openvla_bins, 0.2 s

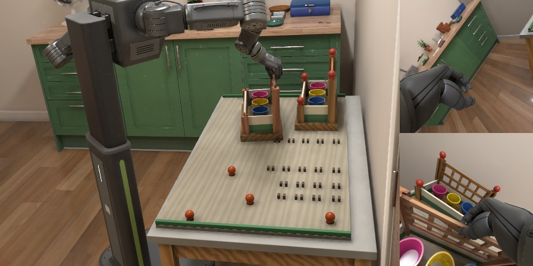R 304 -232 2034, 16 76 63, 98 -3 -21, 4, tips 12 29 105, 18 45 105, 2 46 107, -8 34 55, -18 33 50. L -336 -357 2389, 8 89 44, -53 42 -74, 16, tips 12 -25 105, 20 -53 106, 5 -54 105, -8 -34 56, -18 -33 50. Base. Camera 910, -10 -90 -43

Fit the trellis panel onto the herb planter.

128 128 128 128 128 127 0 128 128 128 128 128 128 128 128 128 128 128 128 128 128 128 128 128 128 128 128 128 49 128 128 128 128 128 128 128 128 128 128 128 128 128 128 128 128 128 128
